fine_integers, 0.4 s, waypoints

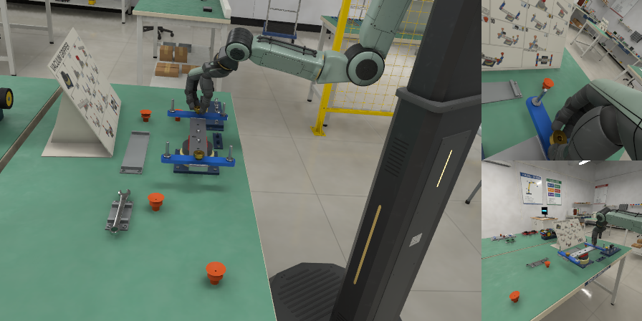R 442 358 922, 3 1 -100, 99 12 4, 19, tips 20 37 149, 31 74 150, 8 75 149, -13 52 68. Base. Camera -626 1004 1432, 69 -54 -48, -56 -82 11
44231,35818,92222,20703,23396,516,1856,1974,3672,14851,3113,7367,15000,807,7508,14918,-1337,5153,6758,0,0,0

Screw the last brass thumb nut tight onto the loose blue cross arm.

44243,35694,91995,25857,17303,222,375,2024,5403,14344,2931,6460,14705,790,6671,14632,-1336,5161,6760,-15,-1,-1
